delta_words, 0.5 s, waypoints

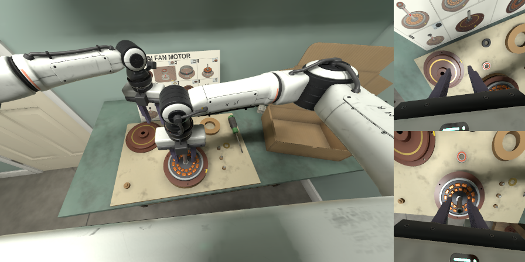R -43 441 197, 0 100 0, 100 0 10, 46. L -173 423 363, 0 100 0, 100 0 -9, 50. Base. Camera 531, 0 81 59, 100 0 0

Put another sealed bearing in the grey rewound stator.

R right 15 up 58 away 7 cw 3 L right 0 B500500500
